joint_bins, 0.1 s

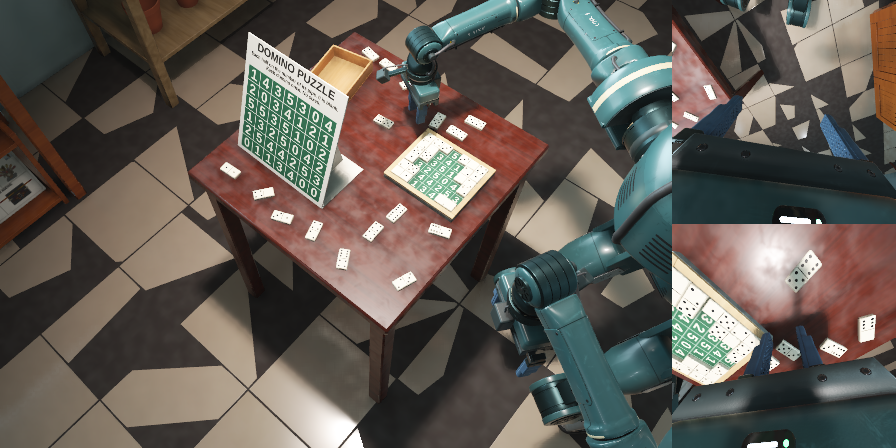R joints 55 88 -63 100 -92 83 4, 374 -494 779, 0 1 -100, 15 -99 -1, 34. L joints 90 35 -65 110 -81 113 -103, 395 131 960, 0 0 -100, 0 100 0, 110. Torso joints 262. Base. Camera 690 407 1879, -6 -50 -86, -98 18 -4

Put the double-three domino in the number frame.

128 127 130 110 129 129 140 78 128 128 128 128 128 128 128 255 128 128 128 128
